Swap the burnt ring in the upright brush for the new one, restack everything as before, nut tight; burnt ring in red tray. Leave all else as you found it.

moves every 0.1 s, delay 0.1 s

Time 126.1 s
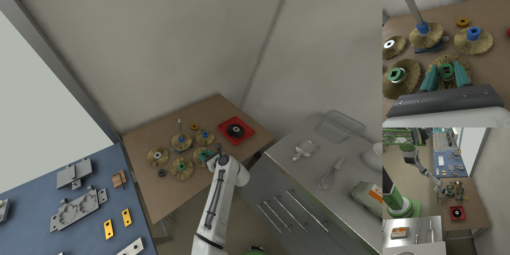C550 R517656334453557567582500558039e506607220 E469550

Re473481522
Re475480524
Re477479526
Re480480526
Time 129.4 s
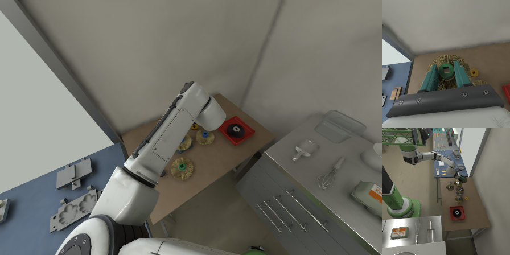C550 R486597354453557567582500558039e471563243 E469550

R501508500500501500500
R501515500
R500519499e506513497
R500521500
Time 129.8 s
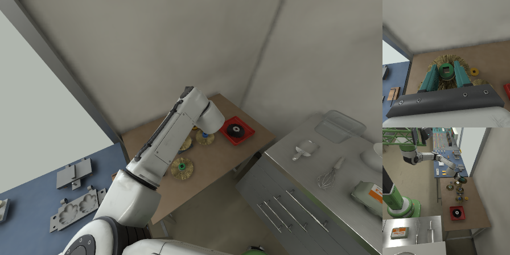C550 R486602354453557567582500557039e472565242 E469550

R501523500
R500523499
R500524499
R500528499
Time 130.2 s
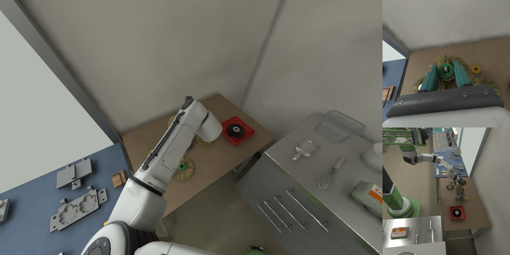C550 R486612354453557567582500557039e474571241 E469550

R500534500
R500539500
R500541500
R501537499e512519498
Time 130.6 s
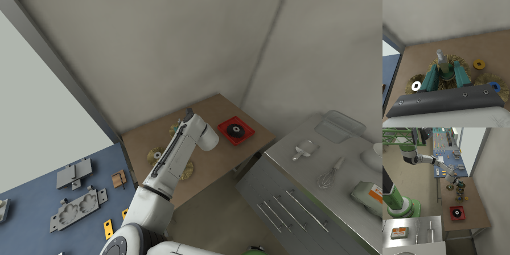C550 R486628354453557567582500557039e478577240 E469550

R501529499e510516499
R500519500e507510500
R500511500
R501505500
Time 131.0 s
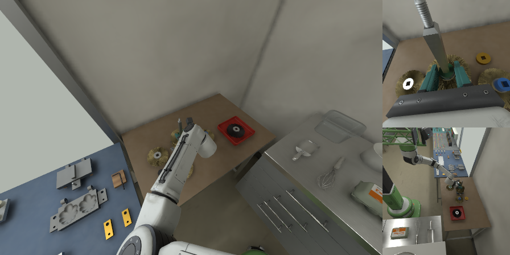C550 R486639354453557567582500557039e482584239 E469550

hold
hold
R500500499499500500517
hold
hold
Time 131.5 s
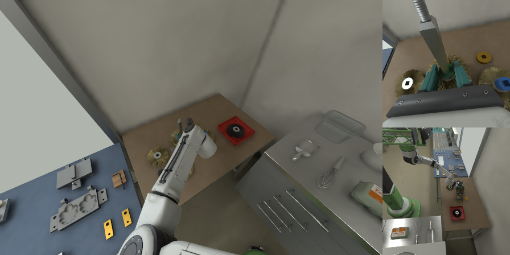C550 R486640354453557567582500557039e482584240 E469550

R500500500
hold
hold
R502497497
R506493492
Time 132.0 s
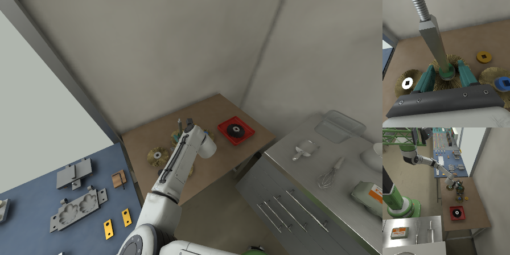C550 R486640354453558567582500557056e482584240 E469550

R510489484
R513487475
R512492467
R507504460
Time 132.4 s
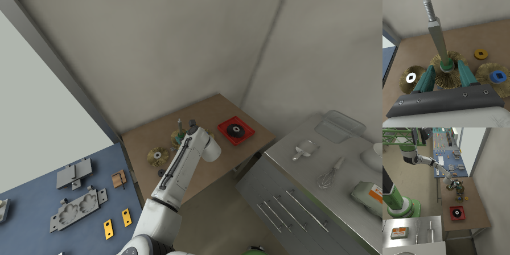C550 R490636347453558567582500557056e481583234 E469550

R503514455e505503457
R502519452
R503520451
R502520452
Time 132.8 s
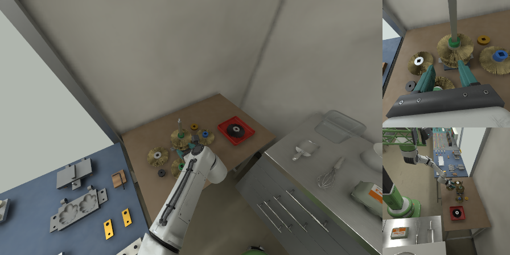C550 R492640329453558567582500557056e483584217 E469550

R502517459
R501512471500499500500
R501507484e506500484
Re504501493
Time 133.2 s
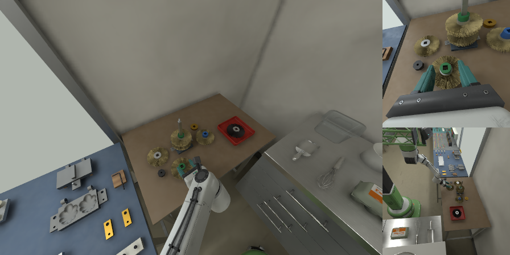C550 R493647312453557567582500557056e485582202 E469550

R500500499
R500500500
hold
hold
R498503503
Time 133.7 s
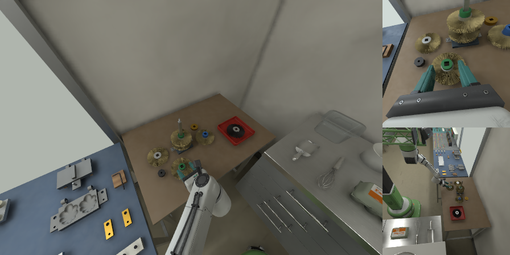C550 R493648310453557567582500558056e487582200 E469550

R495508507
R492513512
R490516514500500500478
R491514512
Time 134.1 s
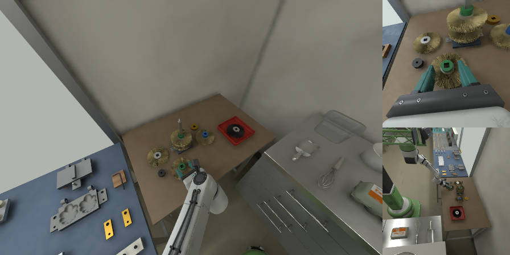C550 R491651313453557567582500558056e486583203 E469550

R494510509
R497505505
hold
hold
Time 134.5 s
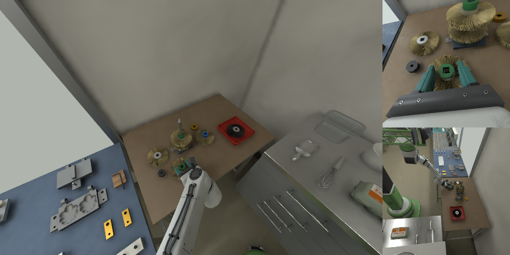C550 R488656317453557567582500558049e486585208 E469550

hold
hold
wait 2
R500495499
R500488500
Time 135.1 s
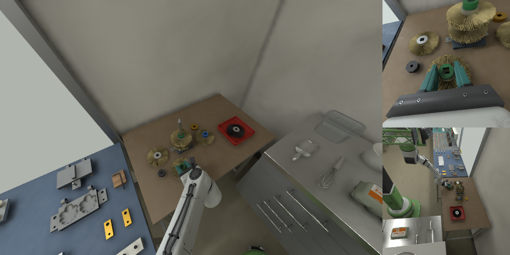C550 R488656317453557567582500558039e486585208 E469550

R499478501e494491497
R500468503e491487498
R499458506e487483502
R500451511e484480507
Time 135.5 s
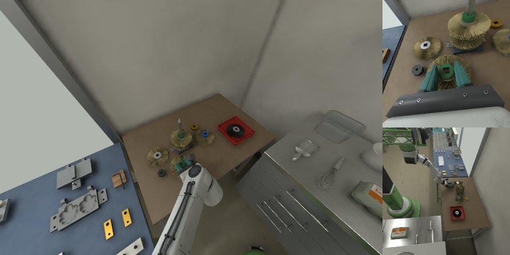C550 R488647317453558567582500558039e484581207 E469550

R499448514e484479511
R499447516e484479514
R499448516e485479516
R499448516e485478518
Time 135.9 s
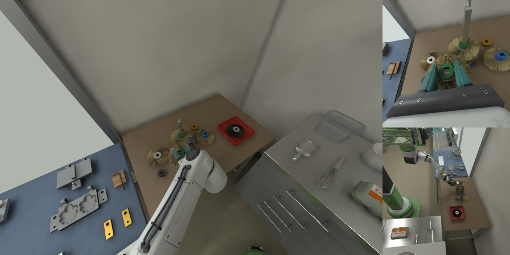C550 R488626323453558567582500558039e477573211 E469550

R499449517e485477520
R499451519e487478523
R499458522
R499468527
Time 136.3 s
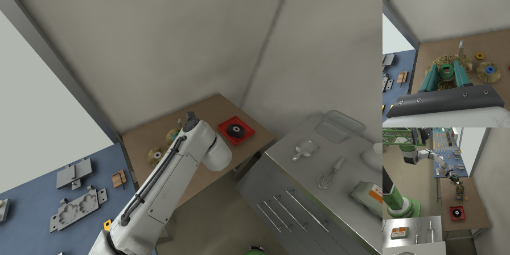C550 R487604330453558567582500558039e471563220 E469550

R498480533
R497490536
R498500536
R498506533
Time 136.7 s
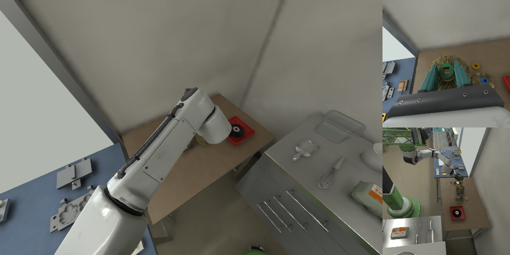C550 R486595343453558566582500558039e469558234 E469550

R499507524
R500505514
R500502506
hold
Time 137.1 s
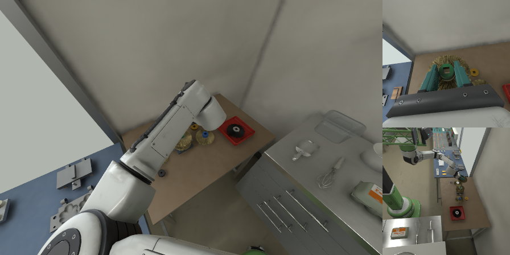C550 R486597354453557567582500558039e470559244 E469550

hold
hold
R501503499
R501508499
R501515499501499500500
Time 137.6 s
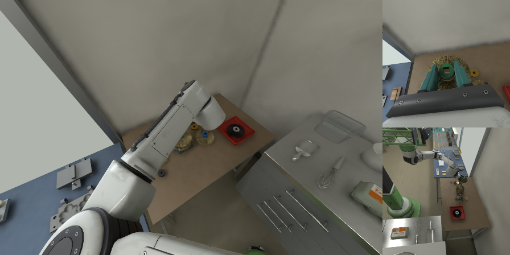C550 R486598354453557567582500558039e470560244 E469550

R501520500
R501522500
R500523500
R500524499
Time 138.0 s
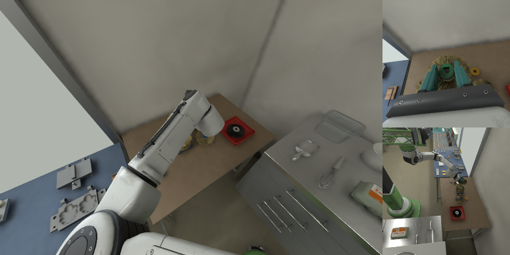C550 R486606354452557567581500559039e472564244 E469550

R500525499
R500529500e508518497
R501534500
R501534499
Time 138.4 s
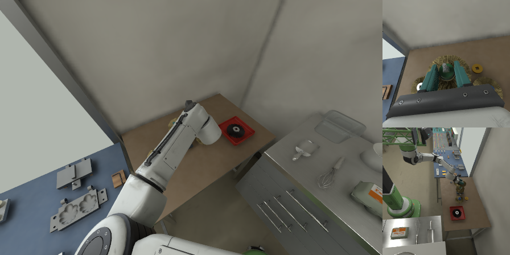C550 R486617355452557567581500558039e474570243 E469550

R500529499
R500520500
R500512500
hold
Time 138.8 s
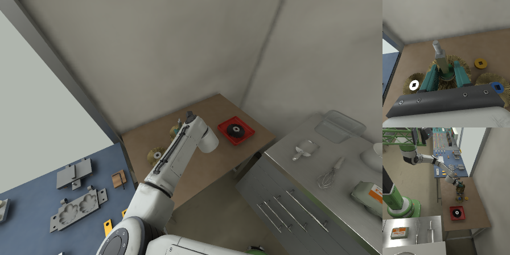C550 R486630354452557567581500559039e477576242 E469550

R501501500
hold
hold
R500500500499500499517
hold
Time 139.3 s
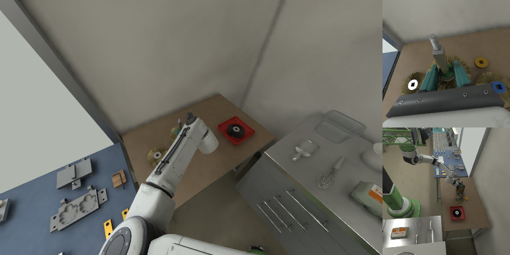C550 R486631354452557567581500559039e478577242 E469550

R500500500500500500500
hold
hold
hold
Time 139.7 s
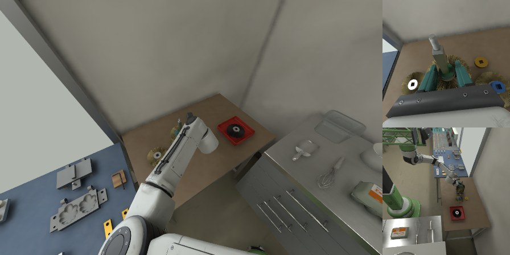C550 R486631354452557567581500559048e478577242 E469550

hold
hold
R502497497
R505493492
R511489487
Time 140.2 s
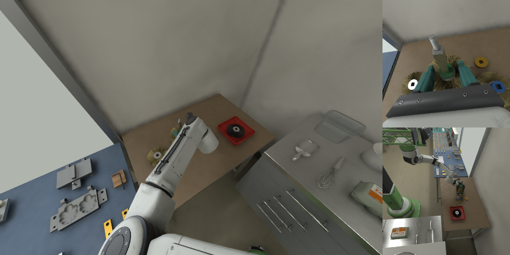C550 R486631354452557567581500559056e478577242 E469550

R518487482
R526492480e503507490
R534502484e509515496
R540512492e514522506
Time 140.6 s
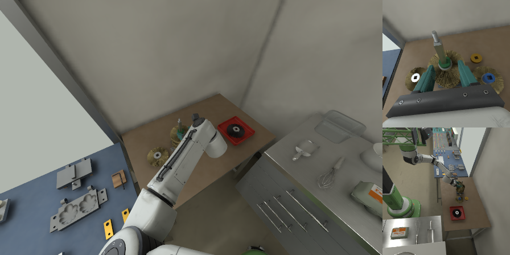C550 R494627347452557567581500558056e477577238 E469550

R543520500500500500500e519525515
R542525510e522526523
R537527520500501500500e526525528
R533528526
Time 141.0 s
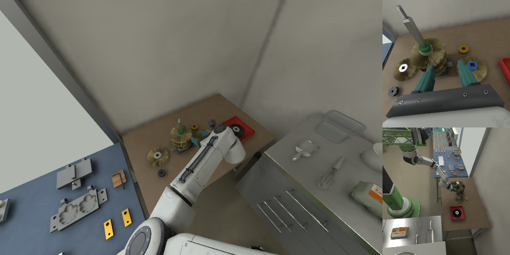C550 R511634347452557567581500558056e485587244 E469550

R530527528
R525523524
R517515517
R509508510
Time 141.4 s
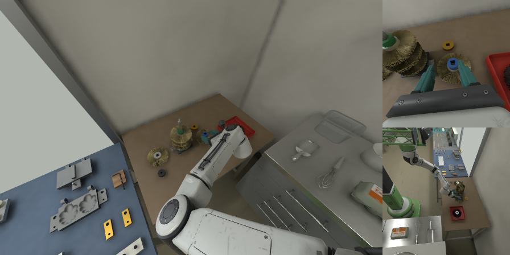C550 R524646358453557567582500558056e496596256 E469550

R504503504
hold
hold
hold
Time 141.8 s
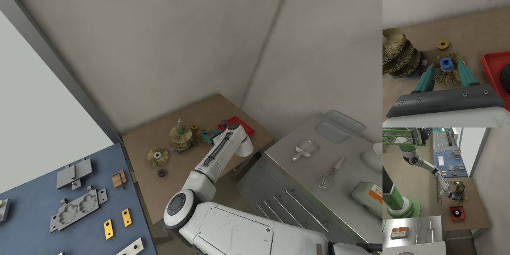C550 R526648360453557567582500558056e499597259 E469550

hold
R498503503
R495507507
R492513511
R489516514500500500478
R491514512
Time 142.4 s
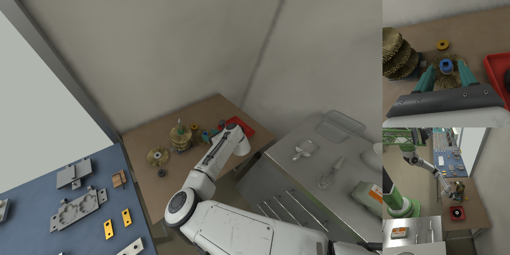C550 R524651363453557567582500558056e500597260 E469550

R494510508
R497505504
hold
R500499500
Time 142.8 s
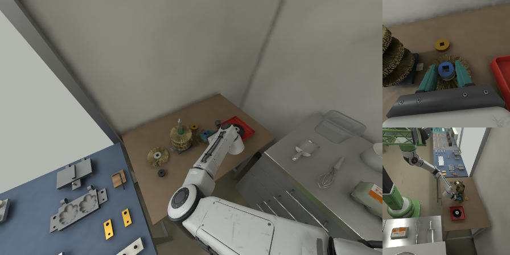C550 R521656367453557567582500558040e501597262 E469550

hold
hold
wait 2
R500495500
R500488500
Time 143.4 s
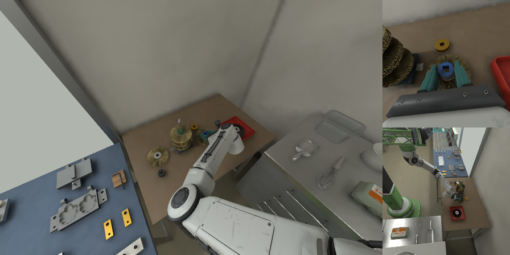C550 R521656367453557567582500558039e501597262 E469550

R499477500
R499468499e491493499
R496457498e487489499
R493450498e484484500
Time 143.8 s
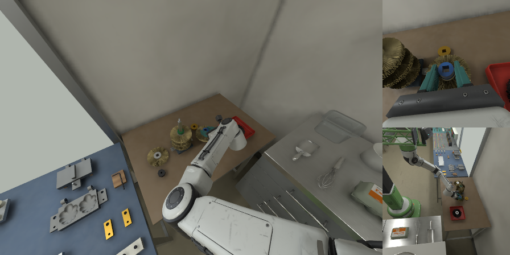C550 R521645367453558567582500557039e498595262 E469550

R491447497e482481501
R490446497e483481501
R490446496
R489447496
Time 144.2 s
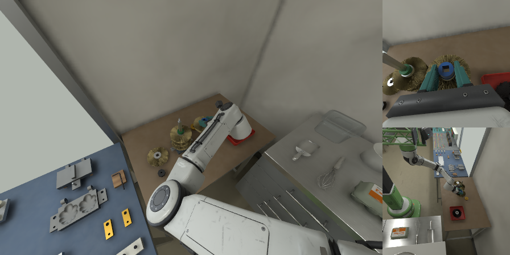C550 R517622365453557567582500558039e491587262 E469550

R486449495
R482452494
R477461492
R471471490
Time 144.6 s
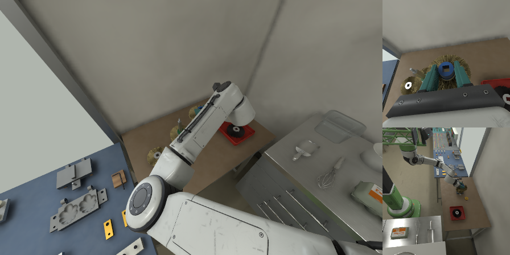C550 R510601363453557567582500557039e483578262 E469550

R465482488e485490473
R460492486e487494466
R461500486e490496467
R467505488e493497471
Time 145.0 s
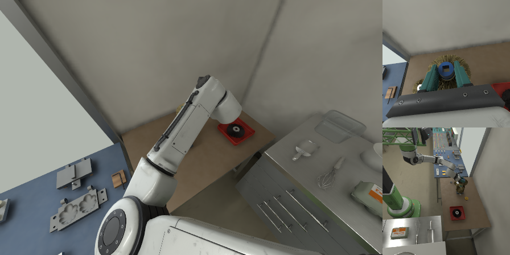C550 R495595358453557567582500558039e477572251 E469550

R477506491e497499480
R486504494
R494502497
hold
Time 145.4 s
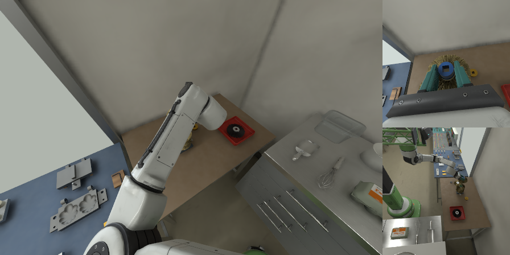C550 R486597354453557567582500558039e475572241 E469550

hold
R500503500
R500508500500500501500
R500515500
R500520500
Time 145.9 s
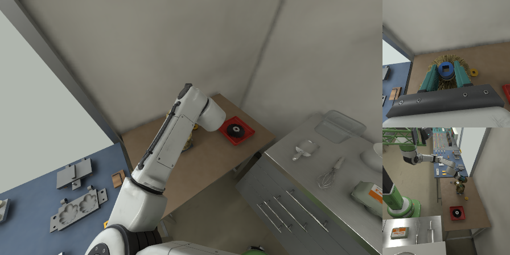C550 R486599354453557567582500558039e475573241 E469550

R500523500
R501524499
R500524499
R500524500
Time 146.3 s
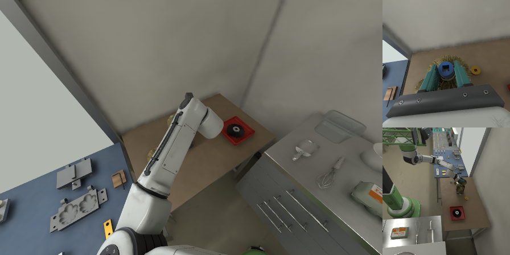C550 R486608354453557567582500557040e477577239 E469550

R500525500
R499525500e508513497
R500520500
R500513500
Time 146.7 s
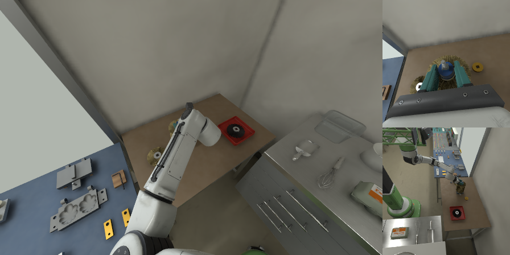C550 R486619354453557567582500558039e480582238 E469550

R500506500
hold
hold
R500501500499499500517
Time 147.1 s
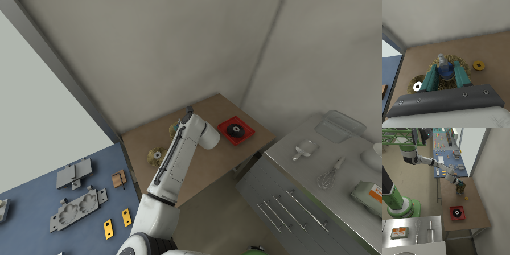C550 R486623354453557567582500557039e481583237 E469550

hold
hold
hold
R500500500
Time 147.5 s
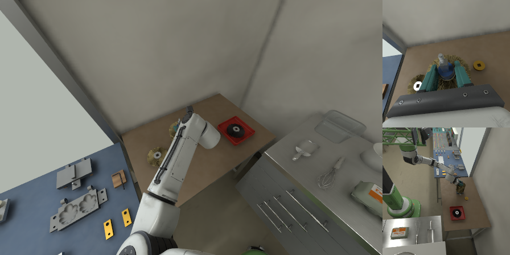C550 R486623354452557566581501558045e481583238 E469550

R500499500
hold
hold
R502497497
R505493493
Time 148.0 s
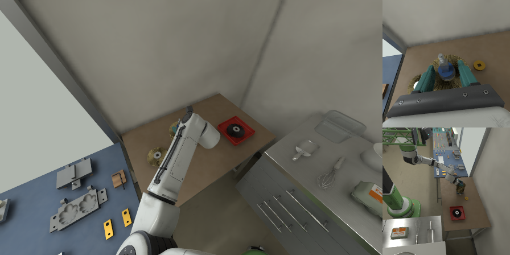C550 R486623354452557566581501558056e481583238 E469550

R508489486
R510486479
R504489474
R492497471
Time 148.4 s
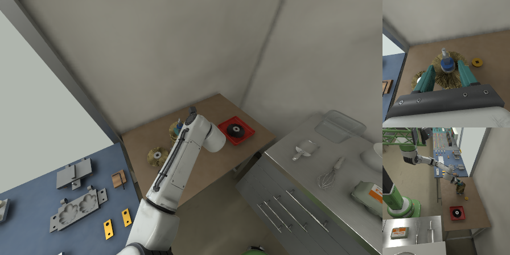C550 R489618347452557567581501558056e480582234 E469550

R479504469e498493461
R472509465e499490455
R468515466e500488456
R466521470e502489462
